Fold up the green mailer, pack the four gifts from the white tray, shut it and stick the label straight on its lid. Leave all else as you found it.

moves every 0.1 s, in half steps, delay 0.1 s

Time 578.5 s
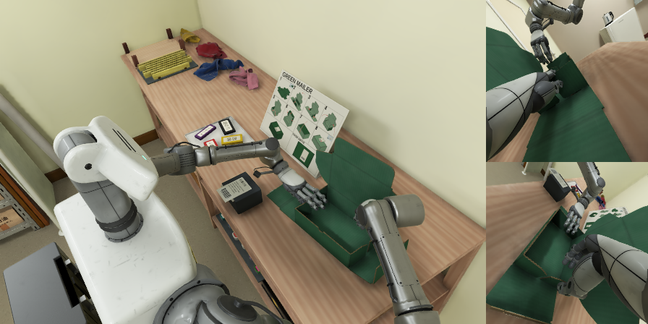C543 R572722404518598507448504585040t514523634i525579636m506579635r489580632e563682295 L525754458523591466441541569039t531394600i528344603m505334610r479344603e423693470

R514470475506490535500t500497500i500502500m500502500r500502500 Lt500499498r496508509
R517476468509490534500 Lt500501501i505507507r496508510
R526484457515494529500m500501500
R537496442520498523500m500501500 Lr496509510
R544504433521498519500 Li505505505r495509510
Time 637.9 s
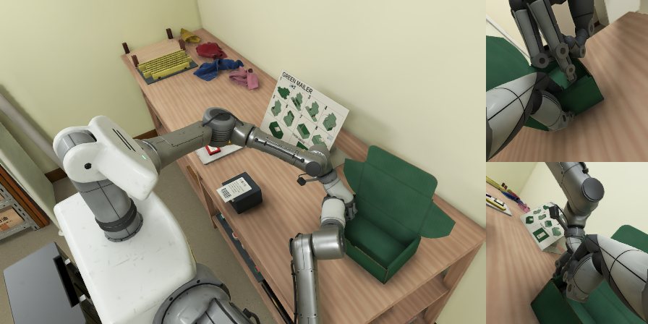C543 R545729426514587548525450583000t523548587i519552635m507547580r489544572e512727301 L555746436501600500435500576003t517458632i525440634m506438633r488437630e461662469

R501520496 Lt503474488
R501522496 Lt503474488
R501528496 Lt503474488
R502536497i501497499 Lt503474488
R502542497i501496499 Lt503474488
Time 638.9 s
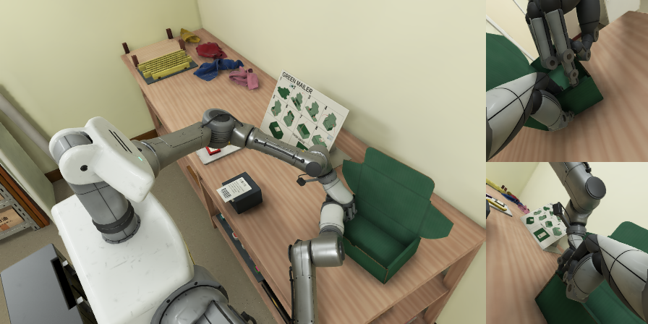C543 R545731424515585551524447581000t523548587i517559637m507547580r489544572e510728299 L555747436501600500435500576004t517458632i523439634m506437634r488436630e462662468

Lt502474488
Ri502489497 Lt502474488
Ri502488496 L502502501t502474489
Ri502487496 Lt502474488
Ri502486495 L502504501500500500500t502475488m500508496
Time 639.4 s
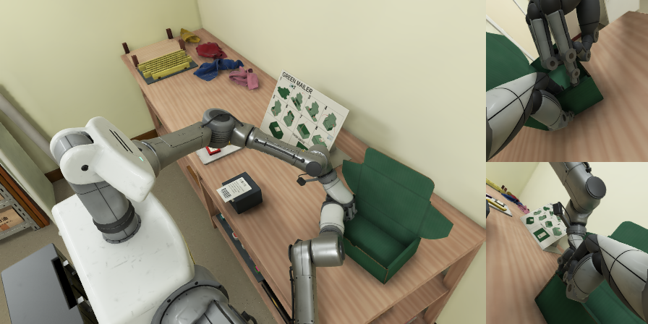C543 R545731425515585551524447581000t523548587i518556636m507547580r489544572e510728299 L555747436500600500435500576004t517458632i525438634m506437634r488436630e462662469

Ri502486495 Lt502475488r500503499
Ri503484494 L500500500t502475488
Ri503484494 Lt502475488
Ri503483494 Lt502475488
Ri503482493 Lt502475488
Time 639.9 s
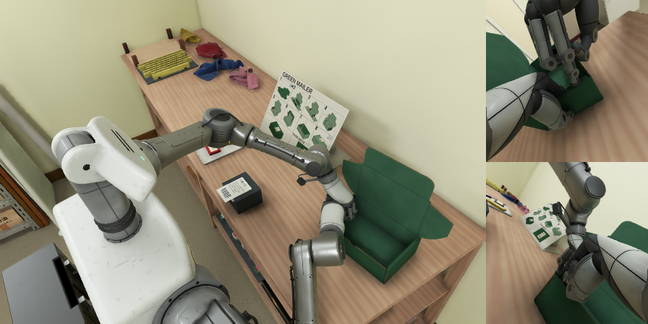C543 R545731425515585551524447581000t523548587i518556636m507547580r489544572e510728299 L555747436500600500435500576004t517457632i525438634m506437634r488436630e461662469

R501534498 Lt502475488
R505512496i503480492 Lt502475489
R509488492 L500502500t501482493i498511496m500506498r500502499
R514462478i503480492 L501506498t500495498i499503499m500502499r500501500
R519440459497500500500i502486493 L500510497t500501500i500499500m500499500r500499500
R531438440494498501500t500501500i500498499 L496508495500500500500
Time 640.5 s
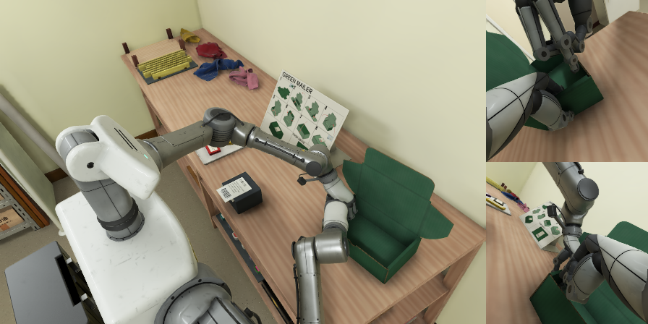C543 R548724420514587548525450583000t522546587i520544631m507547580r489544572e515726296 L555747436500600500435500576006t517459632i524438634m506437634r488435630e461662469

R545450428490494503500i500502501 L496504495
R556464420488492503500i499504502 L498494499r500499500
R563472417488492503500i499504502 L498486499t500501500i500498500m500497500r500497500
R564476416486490505500i499503501 L498472499t499507500i500493500m500493500r500493500
R558478424488492503500 L497458498t499506500i500495500m500496500r500497500
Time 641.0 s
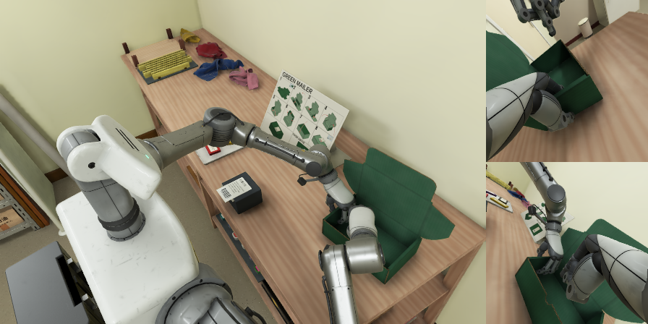C543 R562715400509591540520459589000t522547587i519548633m507547580r489544572e535711277 L555745436500600500435500576012t517462632i525434634m506433634r488432630e461661470

R536486452492496501500 L496442499t499508501i500494501m500495501r500495501
R511494483497498500500i500502501 L496432499i500496501e497458513
R497498500 L497428500t499508502i500493501m500494501r500493501
Ri500502501 L496438502t498509501i500492500m500492500r500492500
Ri499502501 L497460500r500494500
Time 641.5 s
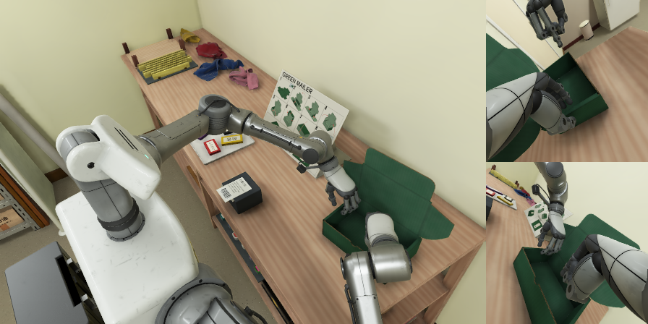C543 R567714394508593537519462591000t522547587i519550634m507547580r489544572e540705271 L555729436500600500435500576032t515473634i525424635m506424635r488423632e459650474

L498478499
L498492499
Lt500501500
hold
hold
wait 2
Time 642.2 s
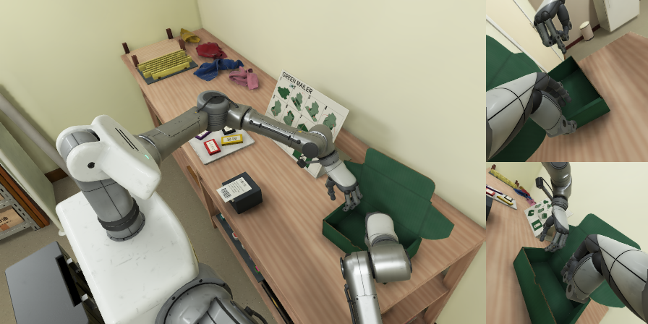C543 R567714394508593537519462591000t522548587i519552634m507547580r489544572e540705272 L555726436500600500435500576040t514477634i525421635m506421635r488420631e459649474

L496498499
R496498499 L493498500
hold
L496498499
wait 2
Rt500500501i500502501
Rt498499516i499516504m500501510r500499504
Rt494484539i500535505m499509531r499499522
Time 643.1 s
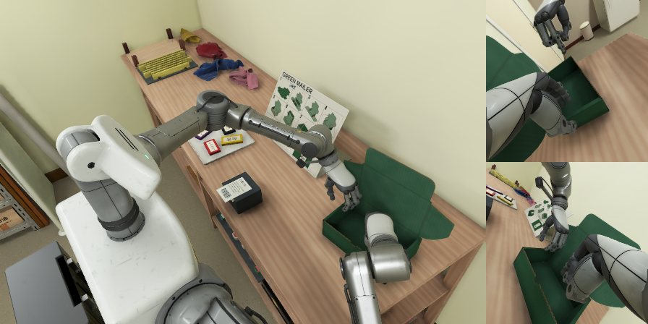C543 R567714394508593537519462591000t522548588i518553635m507547581r489544572e540705271 L554726436500600500435500576040t514477634i525421635m506421635r488420631e458649474

Rt488455545i502545502m499538550r498524551
Rt489449530i505539498m500561543r498553555
Rt492458509i506528496m501555523r500566536
Rt497479499i504518496r501549510
Ri503511497m500512500r502522499
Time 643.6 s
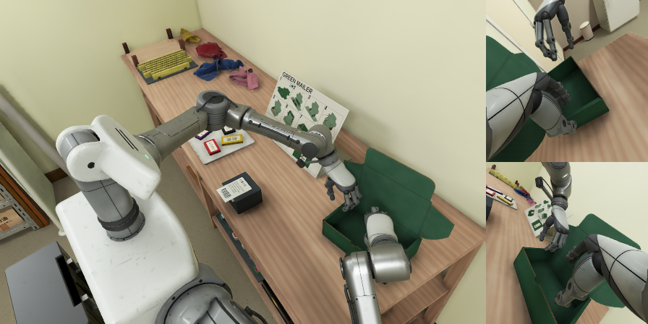C543 R567714394508593537519462591093t510496634i523604637m506606636r488598633e540705271 L554726436500600500435500576040t514477634i525421635m506421635r488420631e458649474

Rm500504500r501509498
Rt500499500 Le500516497
Le491548496
Le484576491
Le485588483
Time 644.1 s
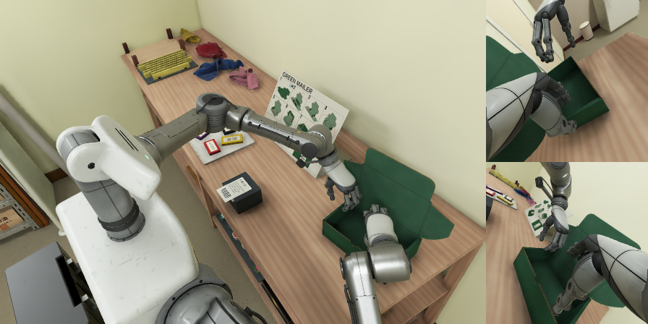C543 R567714394508593537519462591104t509490633i525612635m506612636r489613631e540705271 L554726436500600500435500576040t514477634i525421635m506421635r488420631e456657474

Le489590474
Le493590467
Le496586459
Le504582452
Le507578445
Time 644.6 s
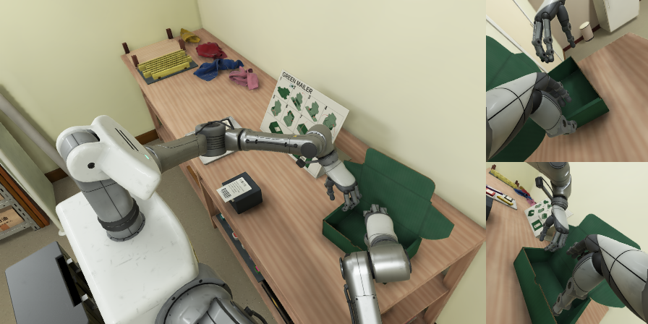C543 R567714394508593537519462591104t509490633i525612635m506612636r489613631e540705271 L554726436500600500435500576041t514477634i525421635m506421635r488420631e453680466

Le509564449
hold
hold
R497498500
hold
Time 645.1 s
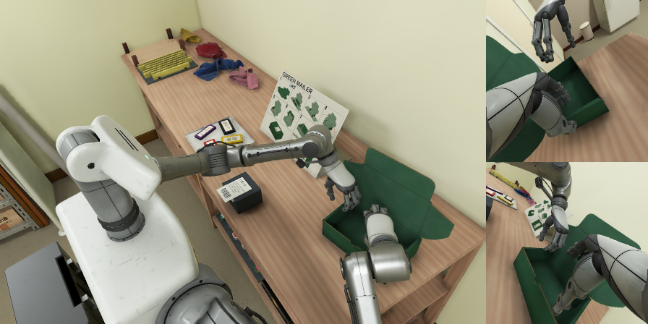C543 R567714394508593537519462591104t509490633i525612635m506612635r489613631e540705272 L554726436500600500435500576041t514477634i525421635m506421635r488420631e454688459

Ri500499500r500499500 Lt500501500i500499500r500499500
R510492480t500503501i500494501m500497500r500495500 L500510503m500499500
R529484449503500500500t501505501i500493501m500495500r500494500 L507530508
R542476426506500499500t501508501i500491501m500492500r500492500 L510544510
R546474420506500499500t501509500i500491500m500491500r500491500 L511548509
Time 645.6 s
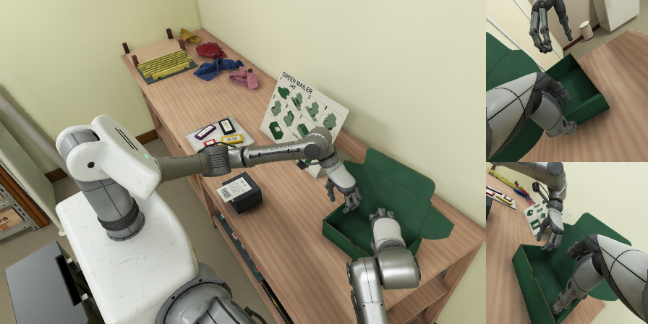C543 R572711385508592539519460590094t510495634i525605636m506607635r489607631e541700262 L556732437500600500435500576042t514478634i525420635m506420635r488420631e455689458

R546474420506500499500t502509500i500490500m500489500r500489500 L507548508
R545476421506500499500t501509500i500491500m500489500r500489500 L501548508
R545476421506500499500t502509500i500491500m500489500r500489500e496438429 L493536512
R547474422506502499500t502510500i500490500m500489500r500489500e494436435 L480516523
R547474422506502499500t502509500i500490500m500489500r500489500 L469502534
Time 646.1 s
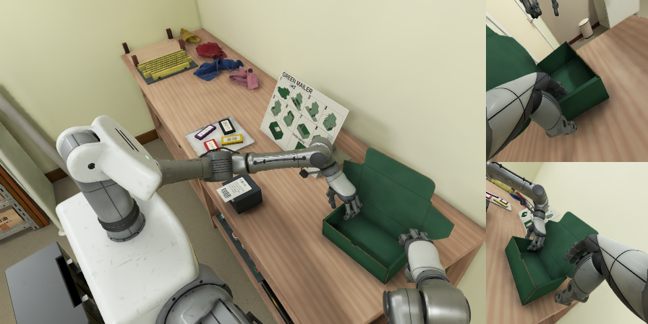C543 R585705364509590544519455588064t512510634i525589636m506591635r489590631e540683241 L556742440500600500435500576042t514478634i525420635m506420635r488420631e455691456

R544474423504500498500t502509500i500490500m500489500r500489500 L462498539
R532480442504500498500t502510500i500490500m500489500r500489500 L458498546500502500500
R515488474t502509500i500489500m500489500r500489500 L454498548
Rt502510500i500489500m500489500r500489500 L452498549500500500500
Rt502510500m500494500r500496500 L453498552
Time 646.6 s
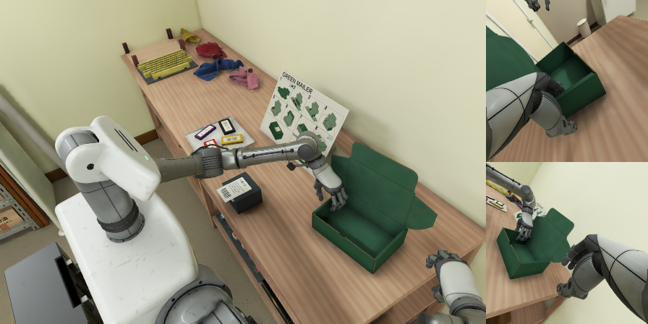C543 R592701353510588547518452586033t514524634i525573636m506573636r489573631e539670232 L545742452500600500435500576042t514478634i525420635m506419635r488419631e445692462

Rt502510500i500494499m500494500r500496500 L452498549
Rt500503499i500495499m500498499r500497500 L452498549
Rt501513496i499489497m500493498 L454498548
Rt500501500i500499500m500498500 L456500547
Rt500501501 L460500542
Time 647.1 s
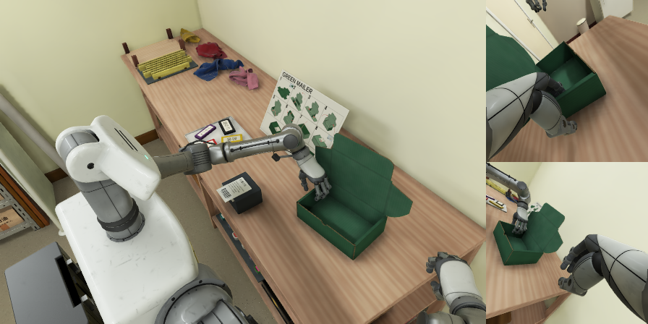C543 R592701353510588546518453586010t517537632i524562634m506565634r489568631e539670232 L534742465501600500435500576042t514478634i525420635m506419635r488419631e435691468

Rt499498501i500502501 L466498537t500501500r501499500
Rt501513496i499493498m500496498 L477486517t500503500i500498500m500498500r501498500
Rt500500501i500501500m500501500 L488466496
Rm500501500 L493448482
Rt499493502 L489440481
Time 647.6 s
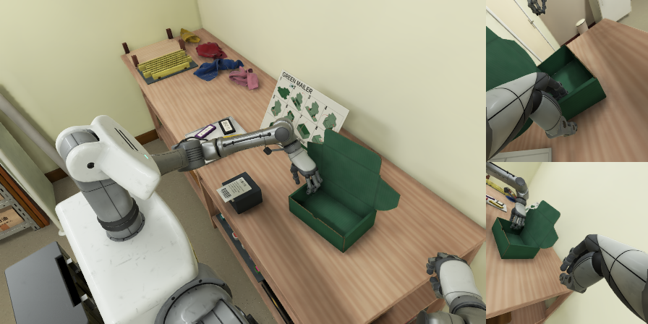C543 R592701353510588546518453586012t516537634i525564635m506566635r489568631e539670232 L529736468500600500435500576047t513481634i525418635m506418635r489417631e430689471

L482440484500494500500t500501500i500499500m500499500r500498500
L474446488498486499500r500499500
L467458490497476498500t500502500i500497500m500498500r500497500
L462470491497468498500t500501500i500499500m501500500r499500500
L459478491497464498500t499503500i500497500m500497500r500497500
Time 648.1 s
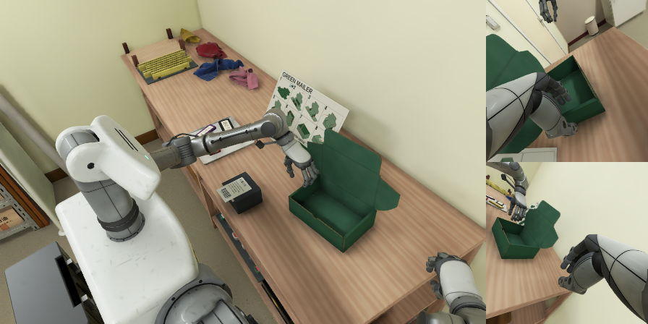C543 R592701353510588546518453586016t516535634i525566635m506567635r489568631e539670232 L523724464502600500424501565050t513482634i525416635m506416635r489415631e419688473

L459480491497464498500t500501500i499500500m500499500r499500500
L462482491495466496500t499504500i500497500m500496500r500496500
L463482492498466496500i500497500m500497500
L472486494498474496500
L482492497498486499500
